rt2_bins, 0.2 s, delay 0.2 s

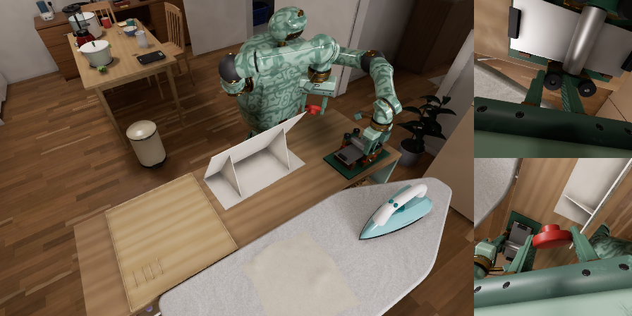R 503 -156 329, 0 0 -100, -75 -66 0, 54. L 627 71 109, -1 0 -100, -7 100 0, 27. Base. Camera 1050 -733 889, -62 31 -72, 50 87 -6

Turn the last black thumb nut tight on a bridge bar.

0 128 128 128 128 128 128 152 128 128 128 128 128 165 159 128 128 128
